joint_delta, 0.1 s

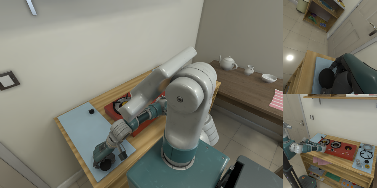R joints 58 32 -77 131 48 -71 30, 353 87 878, 1 0 -100, 43 90 1, 35, tips 15 12 124, 15 80 126, 6 43 74, -10 41 66, -21 39 60. Torso joints 657. Base. Camera -24 183 1558, 57 -55 -61, -71 -70 -4

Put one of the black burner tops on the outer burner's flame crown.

R500500500500500500500483t501513499i501488499m500500497r500500497l500500497 B500500500
